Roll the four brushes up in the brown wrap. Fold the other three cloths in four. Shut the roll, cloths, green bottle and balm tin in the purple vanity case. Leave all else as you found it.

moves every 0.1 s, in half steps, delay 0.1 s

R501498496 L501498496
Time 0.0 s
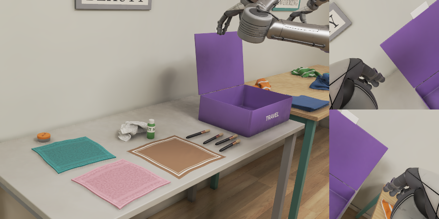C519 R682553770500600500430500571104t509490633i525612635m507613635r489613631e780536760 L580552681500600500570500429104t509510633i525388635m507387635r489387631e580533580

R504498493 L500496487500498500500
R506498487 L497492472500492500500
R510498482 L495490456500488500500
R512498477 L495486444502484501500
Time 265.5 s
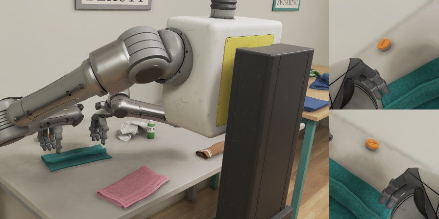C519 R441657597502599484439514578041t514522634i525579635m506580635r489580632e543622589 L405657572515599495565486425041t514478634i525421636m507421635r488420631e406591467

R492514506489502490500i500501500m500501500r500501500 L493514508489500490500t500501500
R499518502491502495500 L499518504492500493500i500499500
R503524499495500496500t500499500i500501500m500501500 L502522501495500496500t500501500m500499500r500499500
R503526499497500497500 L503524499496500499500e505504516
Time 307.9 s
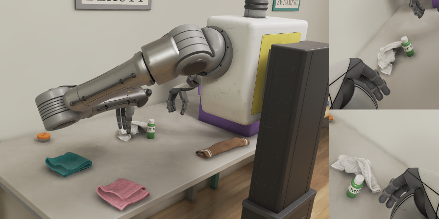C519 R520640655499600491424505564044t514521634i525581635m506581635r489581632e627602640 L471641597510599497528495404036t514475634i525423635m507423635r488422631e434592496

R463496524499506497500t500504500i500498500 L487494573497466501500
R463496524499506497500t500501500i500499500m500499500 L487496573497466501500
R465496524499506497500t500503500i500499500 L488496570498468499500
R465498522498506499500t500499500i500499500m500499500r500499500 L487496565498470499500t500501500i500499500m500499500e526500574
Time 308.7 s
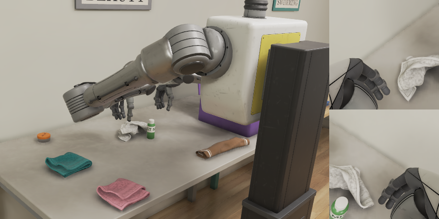C519 R505640666501599488429509570038t514524634i525578635m506579635r489579632e610602644 L466640626513599498566490426038t514477634i525422635m507422635r488422631e445594525

R491498503500502500500 L498498514
R496498499 L499498502
hold
hold
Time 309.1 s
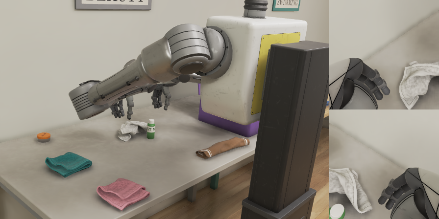C519 R503640667501599487430510571039t514523634i525578635m506578635r489579632e608602644 L465640629513599499570490429038t514477634i525422635m507422635r488422631e446594527

hold
L501498498500498500500
R496498494500498500500 L496498492500502500500
R488498492499492497500 L490498484501510503500
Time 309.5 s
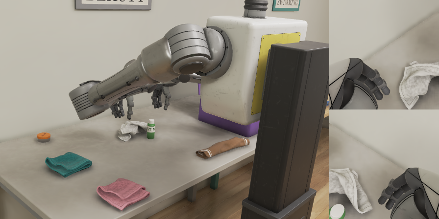C519 R503640667501599487430510571039t514523634i525578635m506578635r489579632e608602644 L465640629513599498569490429038t514477634i525422635m507422635r488422631e446594527

R480496491497488495500 L483498475505516504500
R472496489497484495500 L477498467507520504500
R464498486497480495500 L473498462508524502500
R461498485496478492500 L471498459508528502500
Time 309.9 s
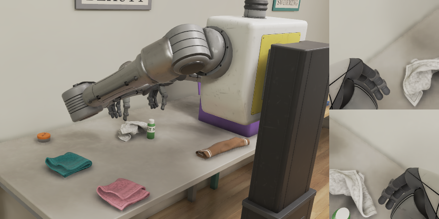C519 R498640665506599486423514562039t514523634i525578635m506578635r489579632e602600646 L460640623510600501559495419038t514477634i525422635m507422635r488422631e440594517

R458496486496476492500 L469498458507530504500
R454496485496476492500 L468500456507530504500
R454496485496476492500 L468498456507530504500e469474435
R453498483496476492500 L469498458510530503500e471472440
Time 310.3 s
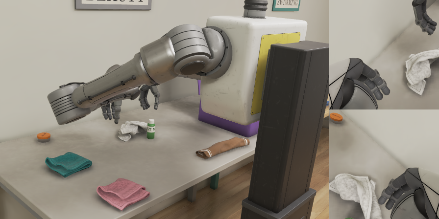C519 R488640662515598484414521547039t514523634i525578635m506578635r489579632e590596648 L453640615507600504539501408038t514477634i525422635m507422635r488422631e434590504

R452498485496476492500 L473498462510530503500
R452502485496476492500 L474502462508528502500
R449508488499476491500t500499500 L476502463508528502500
R444518486499474491500 L476506463508530501500
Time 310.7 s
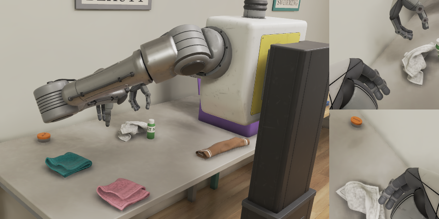C519 R478641660525596485409528530039t514523634i525578635m506578635r489579632e577592648 L447640608506599509519508402038t514477634i525422635m507422635r488422631e429585491

R440524485499472489500i500501500m500501500r500501500 L476506463509530499500
R438530484499472489500 L474508464511530499500
R440530485499474489500t500499500i500502500 L478508465511530499500
R446530486501478492500m500501500 L481508469509528499500
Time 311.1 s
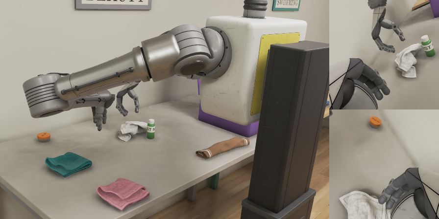C519 R465647657536593489408537511041t514522634i525579635m506579635r489580632e557587643 L442642601508599515496515401038t514477634i525422635m507422635r488422631e426577482

R455526490502480494500r500501500 L485506474507522498500
R467522491502484494500 L489504482506516500500
R480514496501490496500 L494502487504510499500
R492504498
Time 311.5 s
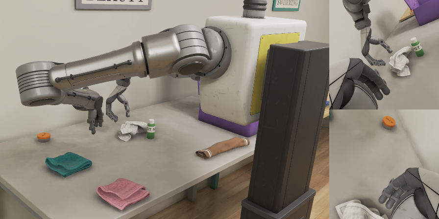C519 R457652656541591494409541500042t514522634i525580635m506580635r489581632e543584635 L439643597511598519484521403038t514477634i525422635m507422635r488422631e423569480

hold
hold
hold
hold
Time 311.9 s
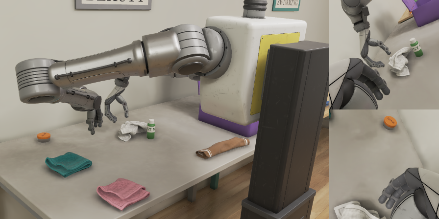C519 R457653656541591494409541500042t514522634i525580635m506580635r489581632e543584635 L439644596511598519484520403038t514477634i525422635m507422635r488422631e423569480

hold
L504498499
R505498497
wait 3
R503506499
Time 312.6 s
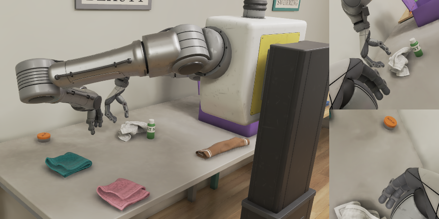C519 R457653656541591495409541500042t514522634i525580635m506580635r489581632e543584635 L439644596511598519484520403038t514477634i525422635m507422635r488422631e423569480

R503514499
R504522499
R506528502
R504530499
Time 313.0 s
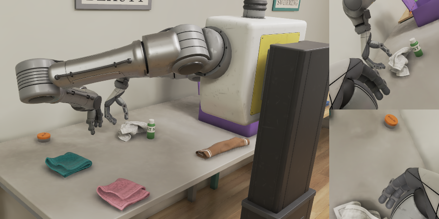C519 R457656656541591494409541500042t514522634i525580635m506580635r489581632e541585633 L439644596511598519484520403038t514477634i525422635m507422635r488422631e423569480

R504530499
R504524499
R506516500
R505508497
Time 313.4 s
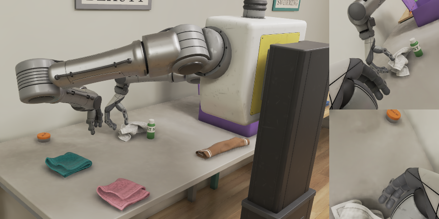C519 R457663656541591494409541500042t514522634i525580635m506580635r489581632e539586630 L439644596511598519484520403038t514477634i525422635m507422635r488422631e423569480

hold
hold
hold
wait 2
R507496498
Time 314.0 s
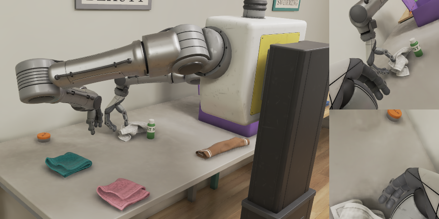C519 R457664656541591494409541500042t514522634i525580635m506580635r489581632e539587630 L439644596511598519484520403038t514477634i525422635m507422635r488422631e423569480

R509494499
hold
hold
hold
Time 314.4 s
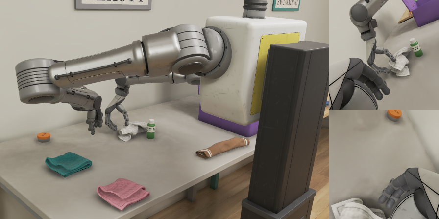C519 R457663656541591494409541500042t514522634i525580635m506580635r489581632e540587631 L439644596512598519484520403038t514477634i525422635m507422635r488422631e423569480

Rt500501500r500499500
Ri500499500m500499500
Rt500502500r500498500
R507498498t500503500r500496500
R509498499t501508499i499496500m500498500r500495500
R511496499t500502500i500497500m500497500r500497500
R509496499t500501500i500499500m500499500r500498500
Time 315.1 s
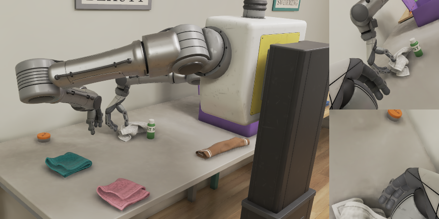C519 R458663656541591494409541500034t515527634i525577635m506578635r489576632e541587631 L439644596511598519484520403038t514477634i525422635m507422635r488422631e423569480

R509496499t500507498i500496499m500497499r500497500
R509496499t500501500i500497500m500498500r500497500
R511496499t500502500i500496500m500496500r500497500
Ri500497501m500496501r500497500
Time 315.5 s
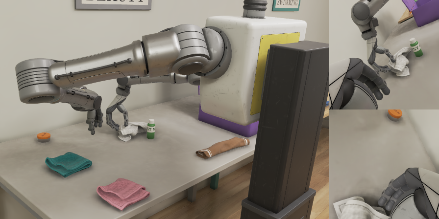C519 R459663656541591495409541500028t515530633i525574635m506575635r489573632e543588632 L439644596512598519484520403038t514477634i525422635m507422635r488422631e423569480

R509496499t500502501i500496500m500496500r500497500
R509496499i500495500m500495500r500496500
R511494499t500503501i500495500m500495500
R511492499t501504500i500495500m500495500r500496500
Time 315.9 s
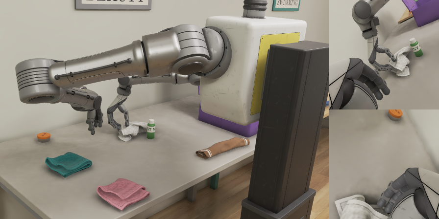C519 R460663656541591495409541500022t515531634i525569635m506570635r489569632e545589633 L439644596512598519484520403038t514477634i525422635m507422635r488422631e423569480

R509492499t501505500m500496500
R509494499t501508498i500496499m500498499r500494500
Rt501515495i499492497m500496498r500494500
R504496499t502521493i498488496m500494498
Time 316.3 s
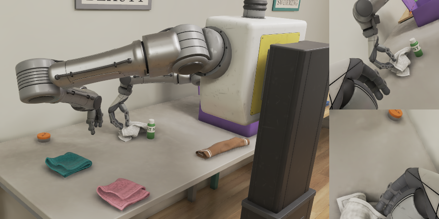C519 R461662656541591495409541500010t517538634i525563635m506565635r489563632e546589634 L439644596511598519484520403038t514477634i525422635m507422635r488422631e423569480

R504496499t501516494
Rt498489504i501505503m500502502r500501500
Rt498491504i501502502m500501502
Rt499496502i501501500m500501501r500498500
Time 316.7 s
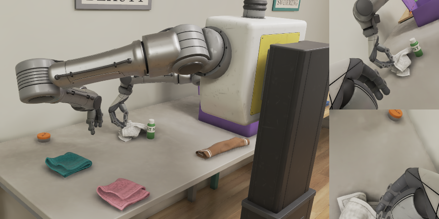C519 R461662656541591495409541500001t518544632i524561635m506562634r489561632e546589635 L439644596511598519484520403038t514477634i525422635m507422635r488422631e423569480

Rt501510497i499494498m500496499r500496500
Rt500502500i500497500m500498500
Rt500501501m500496500r500495499
Ri501497501m500497501r500494500
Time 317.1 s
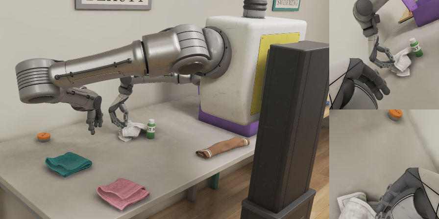C519 R462662656541591494409541500000t518545633i524559635m506560635r489557632e546589635 L439644596511598519484520403038t514477634i525422635m507422635r488422631e423569480

Rt500502501i500496500m500496500
Rt500503500i500495499m500496500r500497500
Rt501504500i500494499m500495500
Rt501506500m500495500
